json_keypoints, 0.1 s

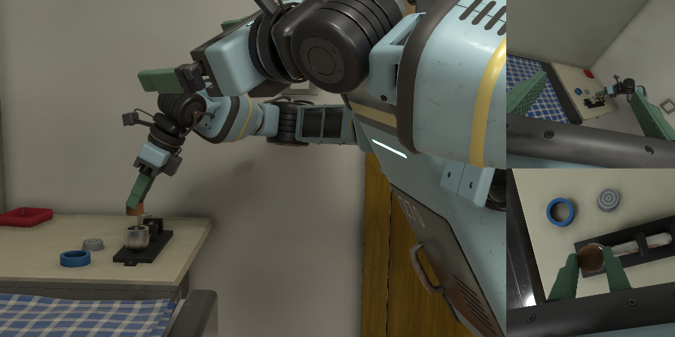R 558 -366 967, 44 -12 -89, -23 -97 1, 32. L 446 243 1247, 59 -80 -7, -71 -56 42, 110. Base. Camera 450 976 1248, -9 -98 -16, -100 9 0
{"right": {"points": [505.5, -352.2, 1074.4, 563.9, -340.9, 967.1, 552.3, -391.2, 967.8]}, "left": {"points": [375.4, 339.7, 1255.0, 400.0, 206.9, 1274.5, 492.6, 279.5, 1219.3]}, "base": [0.0, 0.0, 0.000]}

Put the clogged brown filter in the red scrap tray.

{"right": {"points": [505.7, -353.2, 1073.7, 560.6, -357.0, 966.6, 556.0, -376.8, 966.9]}, "left": {"points": [375.8, 338.5, 1255.2, 400.3, 205.7, 1274.6, 492.9, 278.3, 1219.5]}, "base": [4.5, -12.1, 0.027]}
